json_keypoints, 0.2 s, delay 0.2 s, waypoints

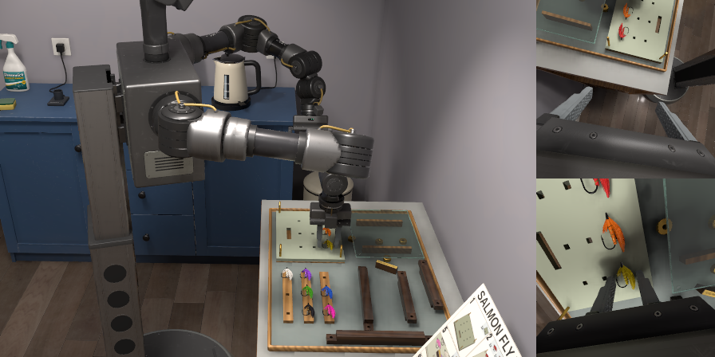R 472 -191 859, 0 0 -100, 95 -30 0, 36. L 528 148 972, -12 -43 -90, -96 27 0, 110. Base. Camera -81 -1517 1850, 24 84 -48, 96 -26 1
{"right": {"points": [472.8, -191.3, 979.3, 445.5, -182.5, 859.4, 499.4, -199.4, 859.2]}, "left": {"points": [541.9, 199.6, 1080.0, 465.1, 165.6, 972.4, 590.4, 131.0, 972.4]}, "base": [0.0, 0.0, 0.000]}

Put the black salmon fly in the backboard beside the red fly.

{"right": {"points": [465.4, -203.3, 1014.8, 438.6, -194.6, 894.8, 492.6, -211.0, 894.8]}, "left": {"points": [541.2, 199.6, 1080.3, 464.4, 165.7, 972.7, 589.7, 131.1, 972.8]}, "base": [0.0, 0.0, -0.001]}
